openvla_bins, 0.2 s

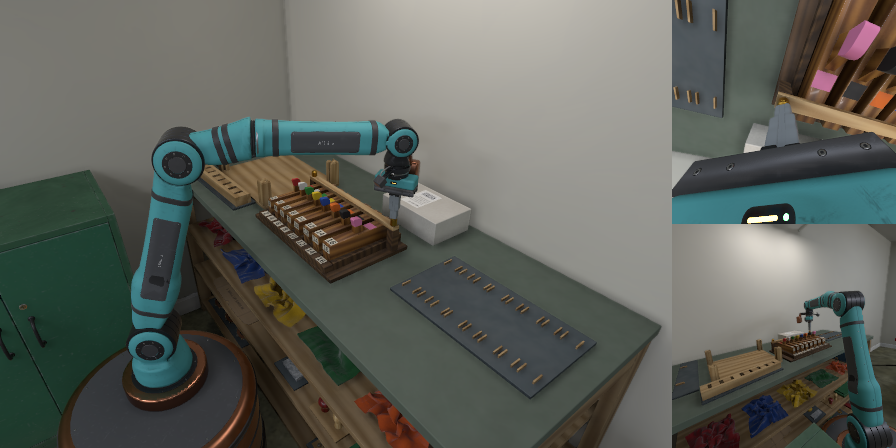R 165 -29 1249, 1 86 51, -91 -21 36, 0. Base. Camera 1610, -1 -86 -51

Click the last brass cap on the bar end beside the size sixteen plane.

104 107 115 128 128 127 93 128 128 128
